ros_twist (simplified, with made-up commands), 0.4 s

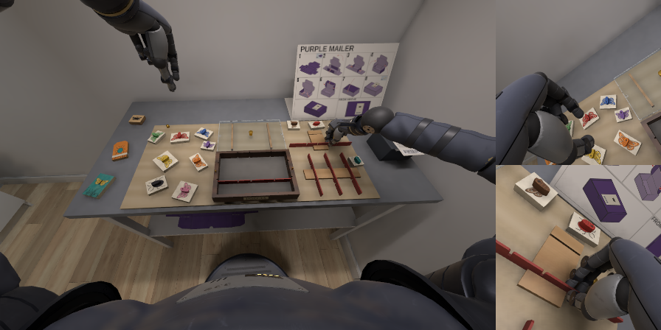R 568 -368 32, 0 0 -100, 100 -2 0, 0, tips 15 40 124, 24 53 125, 6 53 125, -10 40 64, -21 39 57. L 481 129 348, 0 0 -100, -100 0 0, 14, tips 15 -26 124, 15 -66 126, 6 -44 74, -10 -40 66, -21 -39 60. Base. Camera 123 -5 524, 58 -4 -81, -6 -100 0

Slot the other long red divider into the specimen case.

right_twist: {linear: {x: -0.002, y: 0.002, z: 0.067}, angular: {x: 0.00, y: 0.00, z: 0.00}}
right_gripper: {position: 0.000}
right_thumb: {thumb_x: 0.000, thumb_y: 0.000, thumb_z: 0.000}
right_index: {index_x: 0.000, index_y: 0.000, index_z: 0.000}
right_middle: {middle_x: 0.001, middle_y: -0.002, middle_z: 0.000}
right_ring: {ring_x: 0.000, ring_y: 0.000, ring_z: -0.010}
right_little: {little_x: -0.001, little_y: 0.001, little_z: -0.006}
left_twist: {linear: {x: 0.000, y: 0.000, z: 0.000}, angular: {x: 0.00, y: 0.00, z: 0.00}}
left_gripper: {position: 0.014}
left_thumb: {thumb_x: 0.000, thumb_y: 0.000, thumb_z: 0.000}
left_index: {index_x: 0.000, index_y: 0.000, index_z: 0.000}
left_middle: {middle_x: 0.000, middle_y: 0.000, middle_z: 0.000}
left_ring: {ring_x: 0.000, ring_y: 0.000, ring_z: 0.000}
left_little: {little_x: 0.000, little_y: 0.000, little_z: 0.000}
cmd_vel: {linear: {x: 0.000, y: 0.000}, angular: {z: 0.000}}
